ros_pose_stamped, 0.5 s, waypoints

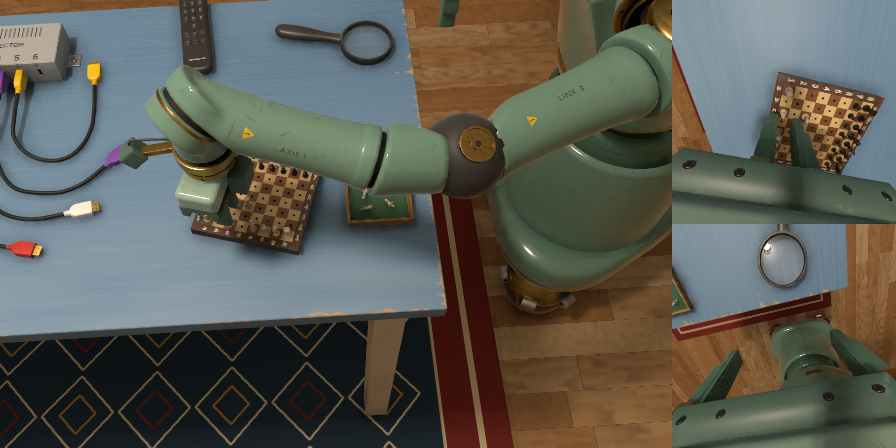R 409 54 914, 0 0 -100, 0 -100 0, 110. L 717 346 836, 0 0 -100, -29 -96 1, 16. Camera 583 780 1600, -1 -47 -88, -100 6 -2
right_pose: {position: {x: 0.4086, y: 0.0539, z: 0.9142}, orientation: {x: 1.000, y: -0.001, z: -0.001, w: 0.001}}
right_gripper: {position: 0.1100}
left_pose: {position: {x: 0.7167, y: 0.3456, z: 0.8359}, orientation: {x: 0.989, y: -0.145, z: -0.001, w: 0.003}}
left_gripper: {position: 0.0163}

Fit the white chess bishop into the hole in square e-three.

right_pose: {position: {x: 0.4088, y: 0.0540, z: 0.9141}, orientation: {x: 1.000, y: -0.001, z: -0.001, w: 0.001}}
left_pose: {position: {x: 0.7186, y: 0.3454, z: 0.8138}, orientation: {x: 0.989, y: -0.145, z: 0.000, w: 0.001}}
